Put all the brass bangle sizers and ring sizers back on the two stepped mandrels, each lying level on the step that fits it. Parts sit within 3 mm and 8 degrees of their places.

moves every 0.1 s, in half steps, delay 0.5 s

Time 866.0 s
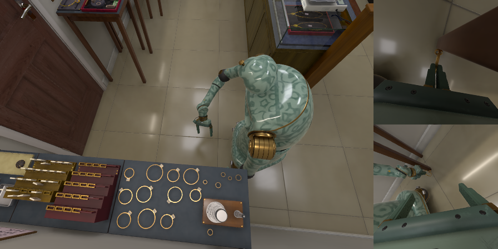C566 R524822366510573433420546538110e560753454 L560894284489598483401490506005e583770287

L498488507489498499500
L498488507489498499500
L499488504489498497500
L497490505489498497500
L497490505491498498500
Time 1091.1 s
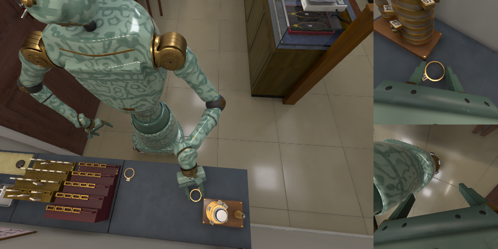C566 R343782359523597508414524456110e303666376 L505701249519569431404500474048e528677351

L507400494500502500500
L509400494502504500500
L514402490502506500500e501470446
L523404484500506500500e506464449
L534418473500510500500e516458459
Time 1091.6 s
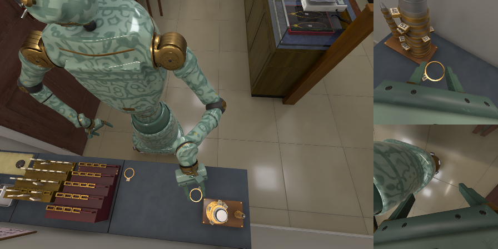C566 R343782359523597508414524456110e303665376 L505683249518569430403500474048e528675346

L547434465500512500500e521458470
L556458461498514500500e521468484
L558482460498512500500e516480496
L551500464498508500500e508492500
L539510474498504499500
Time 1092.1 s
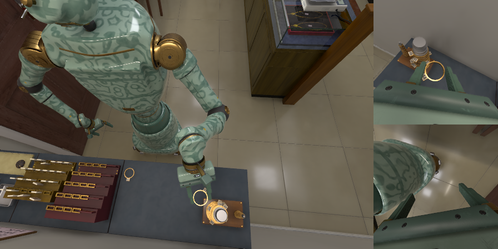C566 R343782359523597508414524456110e303665376 L509656246515570430402500479048e529668332

L521514484
L511512493500500500500
L504508499
hold
hold
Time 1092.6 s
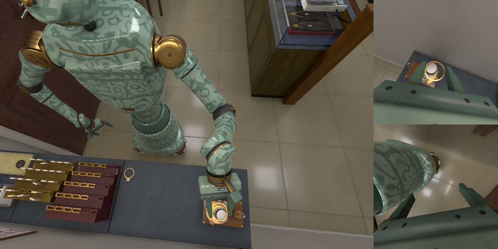C566 R343782359523597508414524456110e303665376 L522649237508570429401500489048e533660328

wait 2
L497512497
L496526493
L497534495
L498534500
L500530502e493518514
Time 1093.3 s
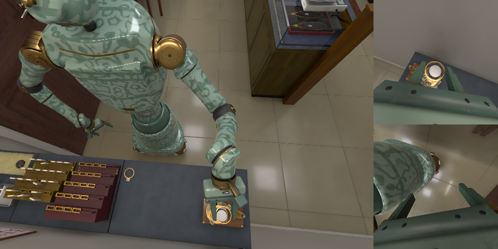C566 R343782359523597508414524456110e303665376 L525652235507570428401500490048e533661329

L500524502e492516510
L500518500
L500514500
hold
hold
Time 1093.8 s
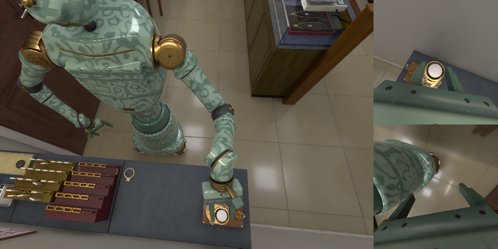C566 R343782359523597508414524456110e303665376 L524659234507570429401500490048e532663331

hold
hold
hold
L500500500500500500510
L500500500500500500508
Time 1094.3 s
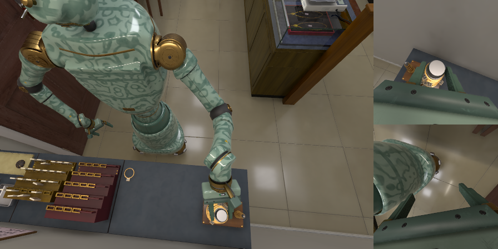C566 R343782359523597508414524456110e303666376 L524663234507569428401500490048e531666333

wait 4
L499492513
L496482526
L487474547500502500500
L474470560500504500500e515500525
L447484561500506500500e504508524
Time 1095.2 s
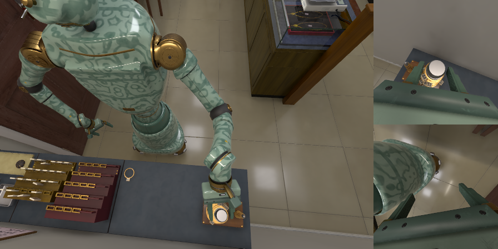C566 R343782359523597508414524456110e303666376 L524664234507570428401500490056e531666333

L425502554500508500500e494516518
L410518544502512500500e484522510
L404526535502512500500e474526504
L403532531500512502500e466530503
L402536529500512502500e461532502
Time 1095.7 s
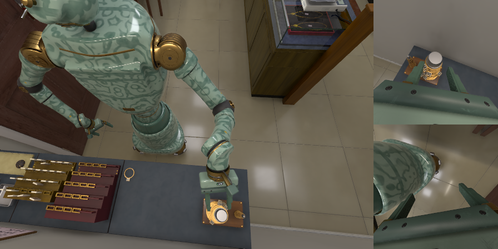C566 R343782359523597508414524456110e303665376 L521659243506569428400500491056e534666337

L402536527500512500500e457532501
L402534527500512500500e452530500
L404534527500512502500e451530502
L404536527500514502500e451528502
L404536527500514500500e450526505
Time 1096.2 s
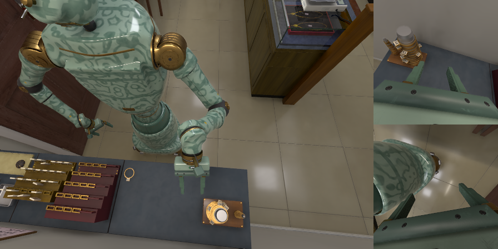C566 R343782359523597508414524456110e303665376 L498663254500569428400500500056e529672340

L404534529500512500500
L404534529500512500500
L404536527500512502500
L404536527500512502500
L408536528500512500500
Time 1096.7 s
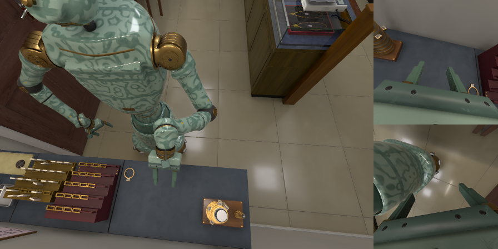C566 R343782359523597508414524456110e303666376 L472673260492569428401500511056e517680340

L416536526500510500500
L425536523500510502500e463510507
L444536516500508502500
L462534512500506500500
L481526507
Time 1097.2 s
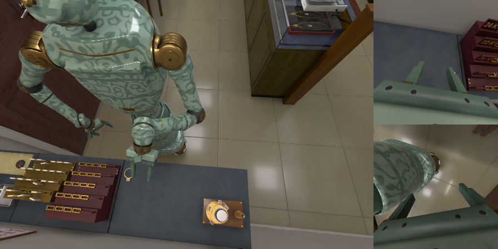C566 R343782359523597508414524456110e303665376 L448682267485569429402500521056e504685341

L495518503
L500510502
hold
hold
hold
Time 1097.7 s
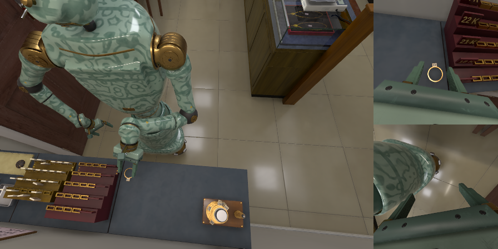C566 R343782359523597508414524456110e303666376 L429692272479569431404500529056e496688342

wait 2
L500506500
L500516500
L500522500
L500520500
L500518502
L500514502
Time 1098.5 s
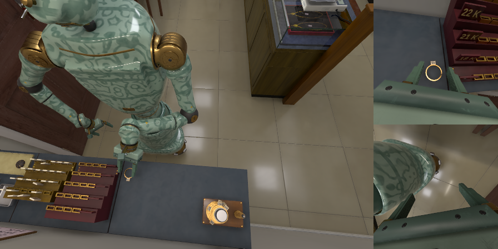C566 R343782359523597508414524456110e303665376 L427695273479569431405500530056e497688343

L500508500
hold
hold
L500500502500500500494
hold
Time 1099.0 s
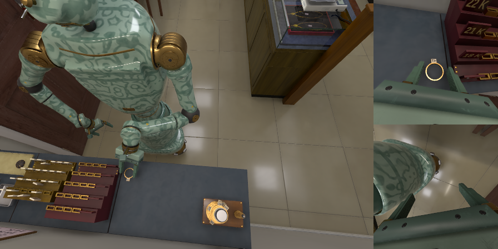C566 R343782359523597508414524456110e303665376 L427700272479569431405500530056e499688343

L500500500500500500494
hold
L500498500500500500494
hold
hold
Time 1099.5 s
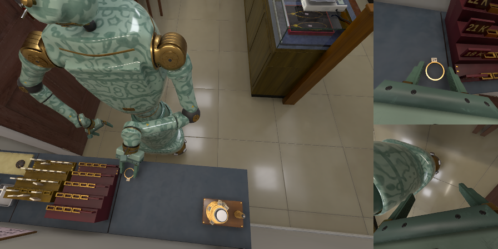C566 R343782359523597508414524456110e303665376 L427702272479569431405500530050e499688343

hold
L502486500
L510472498500498500500
L530456488500494500500
L554448478500492500500
L573448471500490500500
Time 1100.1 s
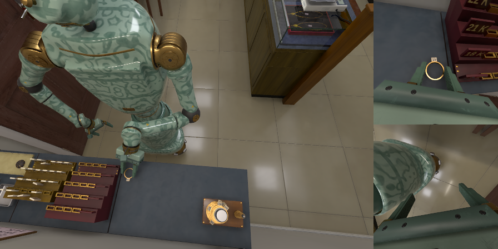C566 R343782359523597508414524456110e303666376 L427701272479569431405500530045e499688343

L584450466500488500500
L586452466500488500500e532486490
L588454465500490500500e534484489
L590456465500490498500e538482488
L590456465500488498500
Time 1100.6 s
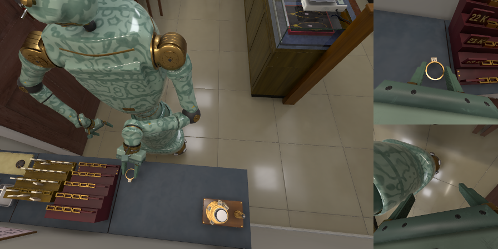C566 R343782359523597508414524456110e303665376 L433693270481569430404500527045e500687342

L588456465500488500500
L588454465500490500500
L588454465500490498500e539470484
L590454465500488498500e535472485
L588454465500488500500e535468485
